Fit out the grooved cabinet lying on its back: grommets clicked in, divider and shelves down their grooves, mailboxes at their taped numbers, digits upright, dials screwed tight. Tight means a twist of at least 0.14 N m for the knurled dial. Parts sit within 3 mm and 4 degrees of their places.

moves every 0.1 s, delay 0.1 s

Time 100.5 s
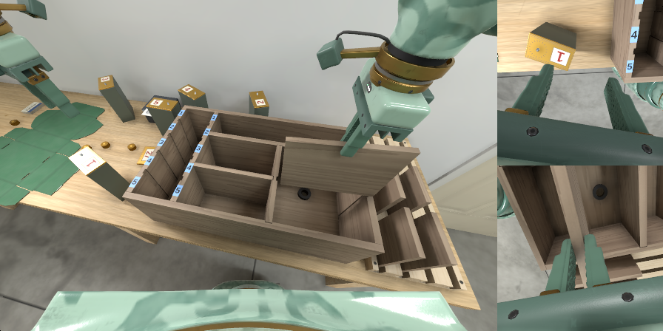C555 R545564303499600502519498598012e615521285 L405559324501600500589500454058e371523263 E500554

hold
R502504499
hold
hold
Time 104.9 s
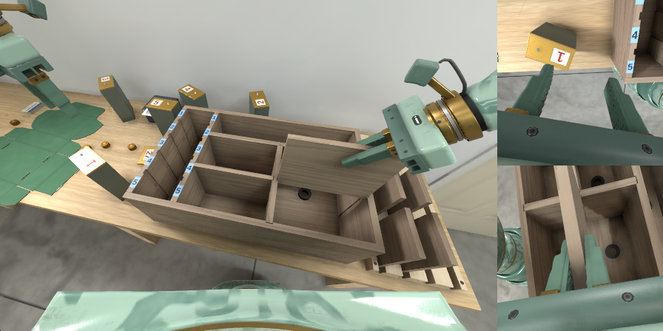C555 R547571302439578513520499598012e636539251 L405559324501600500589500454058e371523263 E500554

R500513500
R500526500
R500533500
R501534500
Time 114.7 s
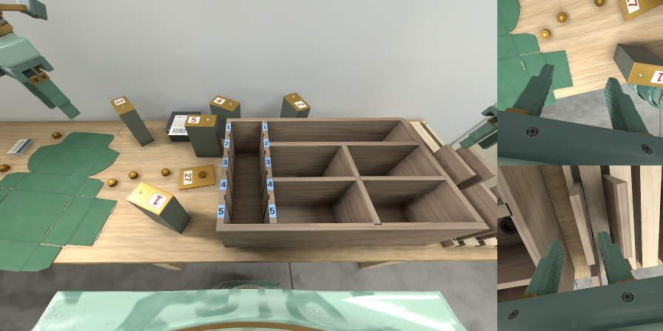C555 R646588326500600500600500501040e635538255 L405559324501600500589500454058e371523263 E500554

hold
R502512496
R503523493500499500500
R503525494
R502522497
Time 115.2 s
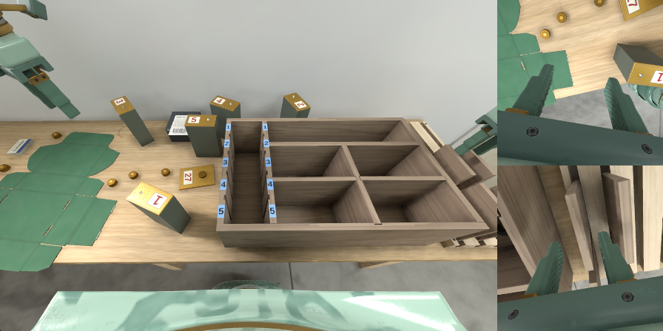C555 R646595325500600500600500502040e636539254 L405559324501600500589500454058e371523263 E500554

R500520499
R499519499
R500518499e500501501
R500516500
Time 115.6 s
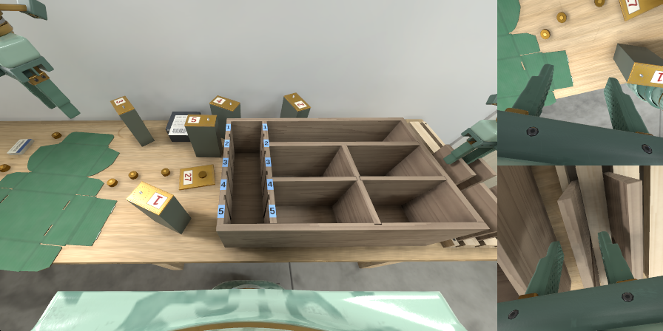C555 R647605324500600500600500502040e636541253 L405559324501600500589500454058e371523263 E500554

R500509500
hold
hold
hold
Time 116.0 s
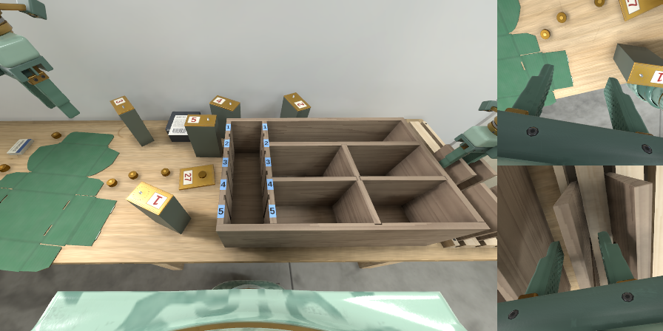C555 R647607324500600500600500502040e636541253 L405559324501600500589500454058e371523263 E500554

R500500500500500500460
hold
hold
hold
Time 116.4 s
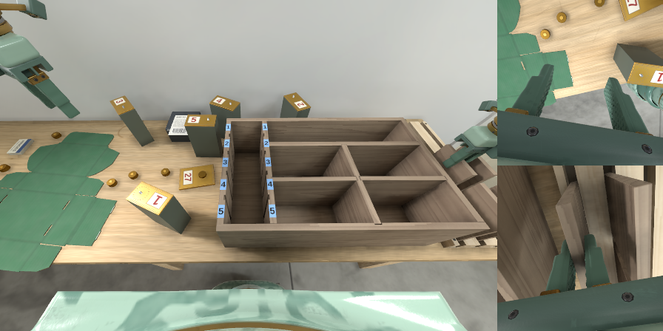C555 R647607324500600500600500502012e636541254 L405559324501600500589500454058e371523263 E500554

R500497500
R500487499
R500475499
R500467499
R499462500
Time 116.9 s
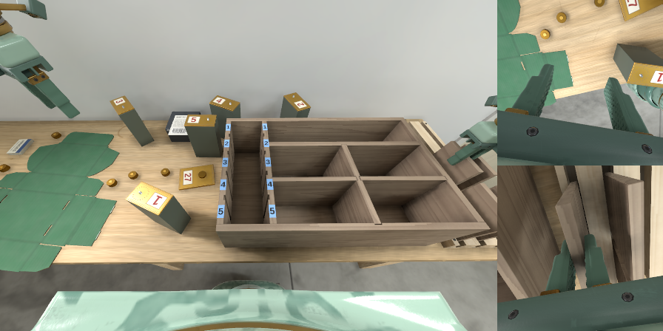C555 R647602324500600500600500502012e636540253 L405559324501600500589500454058e371523263 E500554

R499455500
R499449500
R496446500
R491445500
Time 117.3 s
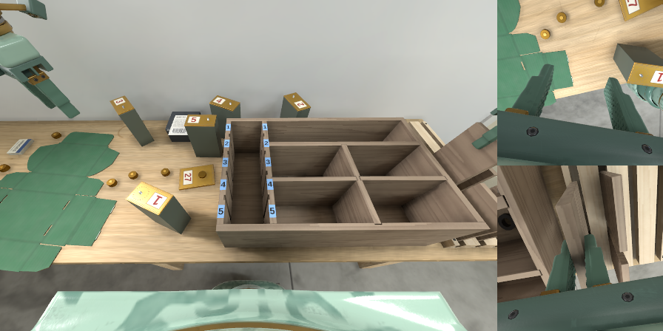C555 R646580324500600500600500502012e636534254 L405559324501600500589500454058e371523263 E500554

R482450502
R472455504500498500500
R463466505500490500500
R457478505500482500500
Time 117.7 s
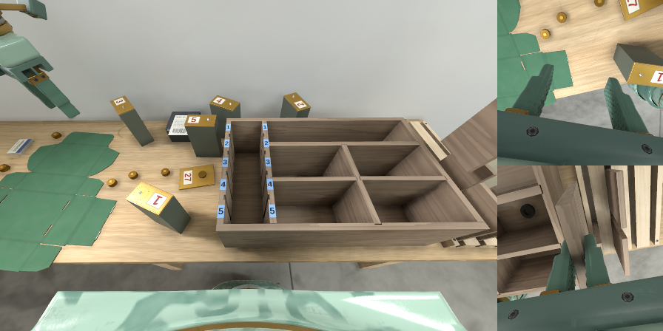C555 R637560326500600500600500505012e634528258 L405559324500600500589500454058e371523263 E500554

R452489506500479500500
R448496507500480500500
R445500507500481500500
R445501507500482500500
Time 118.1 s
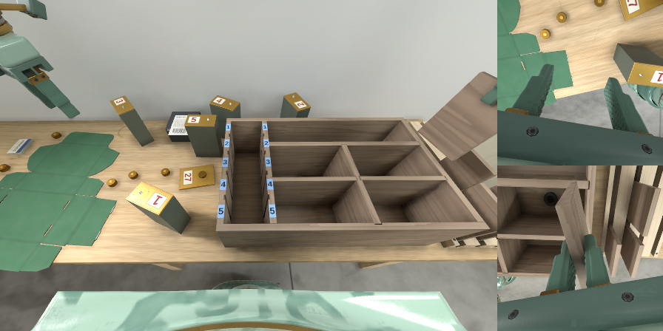C555 R619556328501600500595499530012e632527262 L405559324500600500589500454058e371523263 E500554

R445502507500483500500
R445503508500483501500
R445503508500483501500
R445503507500484501500
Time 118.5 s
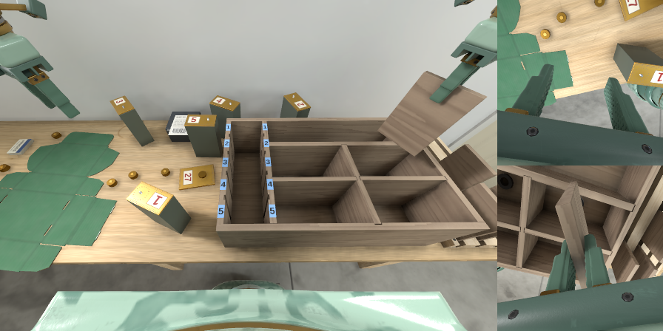C555 R596557332501600500584499554012e627526271 L405559324500600500589500454058e371523263 E500554

R445503507500483500500
R445503507500483500500
R445502508500484501500
R446502508500484501500
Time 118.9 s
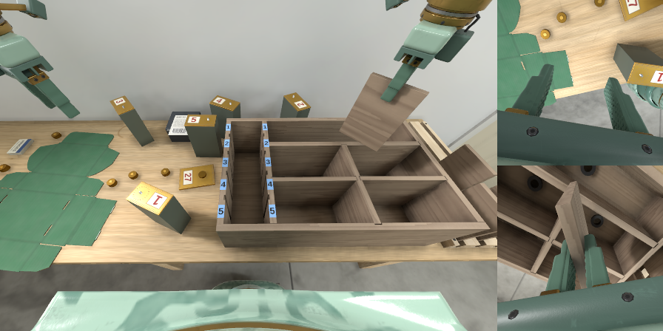C555 R572558335501600500568499573012e617525283 L405559324500600500589500454058e371523263 E500554

R445502508500483501500
R446503507500483501500
R446503507500483501500
R445503508500483501500
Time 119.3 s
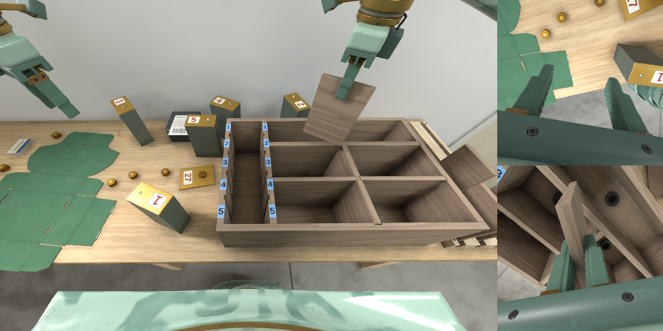C555 R549559338500600500548500588012e603524295 L405559324500600500589500454058e371523263 E500554

R445502508501484501500
R445502508501484500500
R445502508501483500500e450501515
R447502507500484501500e451501511
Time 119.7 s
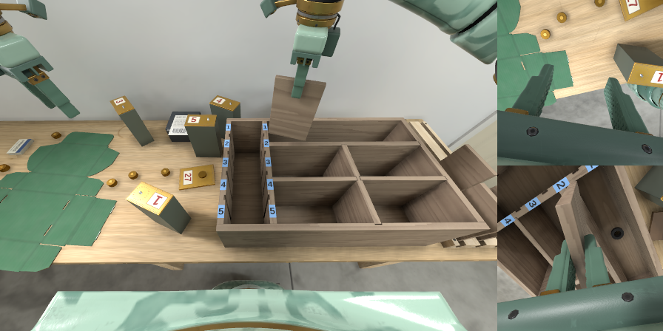C555 R522561342501600500522500598012e578522305 L405559324500600500589500454058e371523263 E500554

R453503506500486501500
R460502506501488501500
R472501505501491501500
R483500503501494501500
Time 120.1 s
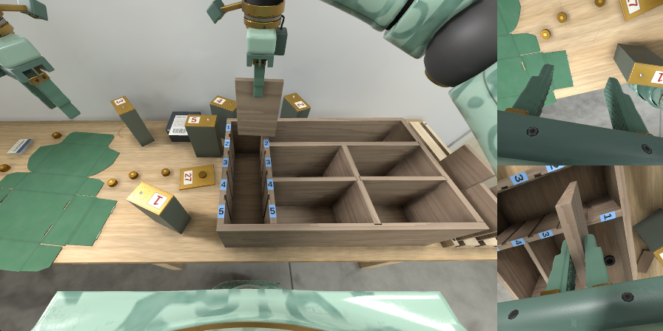C555 R503562345501600500502500600012e561522307 L405560324500600500589500454058e371523263 E500554

R493500501
R498499500
hold
hold
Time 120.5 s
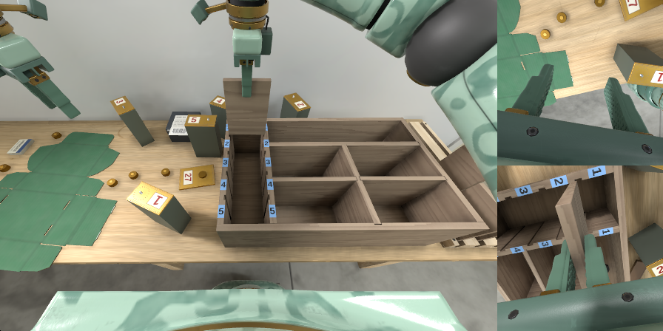C555 R500562346500600501498499600012e559522307 L405559324501600500589500454058e371523263 E500554

R500503502500500499500
R499507505
R499509504
R499508501
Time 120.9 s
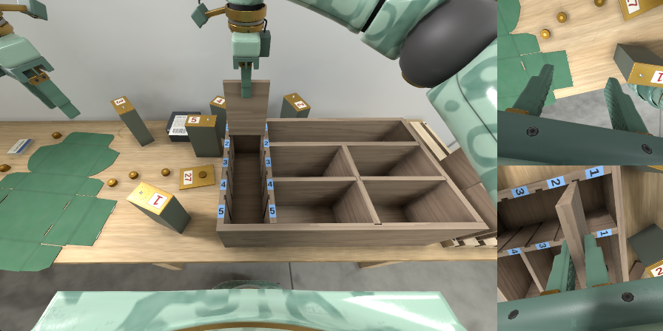C555 R499565347501600500498500600012e558523307 L405560324501600500589500454058e371523263 E500554

R500508500
R500507499
R501504499
R500501499
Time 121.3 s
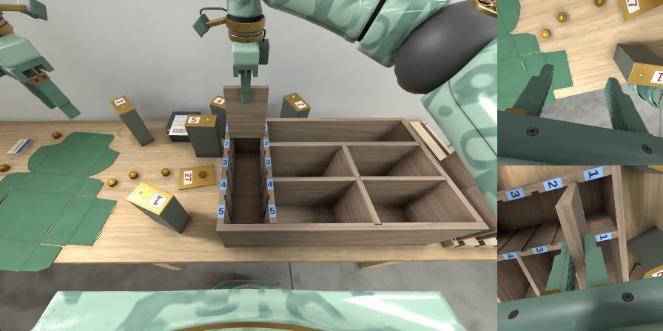C555 R499568347501600501498499600012e558524307 L405559324501600500589500454058e371523263 E500554

hold
R500499499
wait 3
R501499499
hold
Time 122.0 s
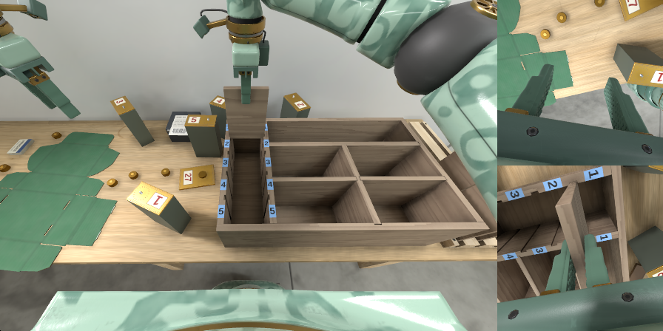C555 R500568347501600501498499600012e559525307 L405559324501600500589500454058e371523263 E500554

hold
hold
R500514499
R500530499
R501539499
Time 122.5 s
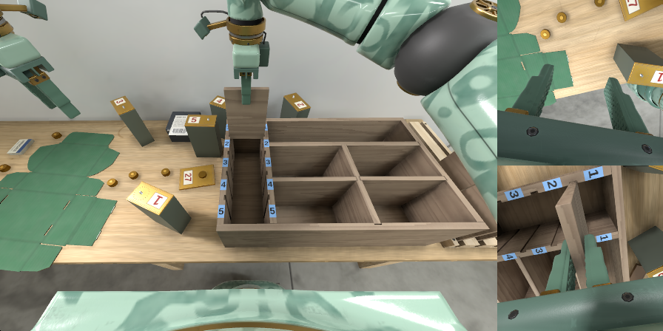C555 R500571347501600501498499600012e559526307 L405559324501600500589500454058e371523263 E500554

R501541499500501500500
R500542499e502531501
R500542499
R500539500
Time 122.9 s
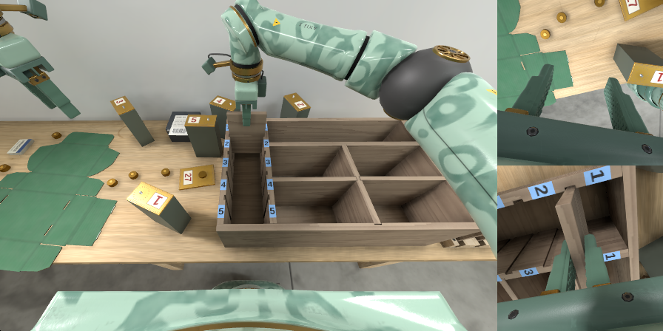C555 R500588347501600501499499600012e560538308 L405559324501600500589500454058e371523263 E500554

R500534500
R500525499
R501516499
R501512500
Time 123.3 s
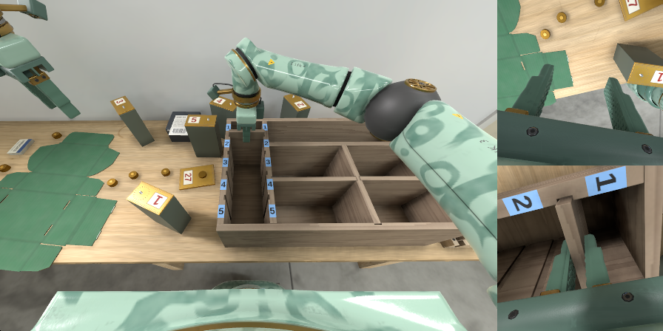C555 R499604347501600501498499600012e560548308 L405559324501600500589500454058e371523263 E500554

R500510500
R500506500
hold
hold
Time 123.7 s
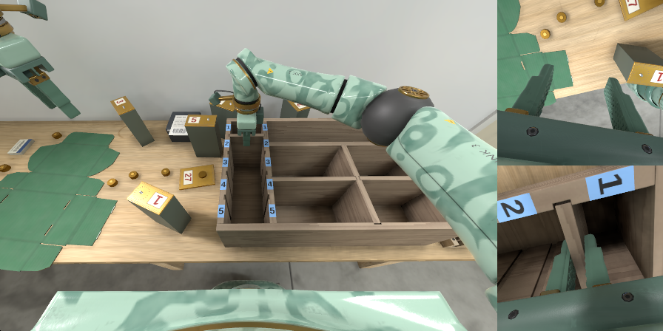C555 R499607347501600501498499600012e560549308 L405559324501600500589500454058e371523264 E500554

R500503500500500500528
hold
hold
hold
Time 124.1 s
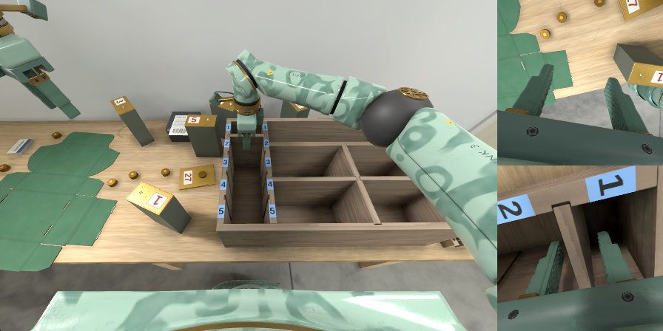C555 R500608347501600501498499600040e560550307 L405560324501600500589500454058e371523263 E500554

hold
hold
hold
R501484499
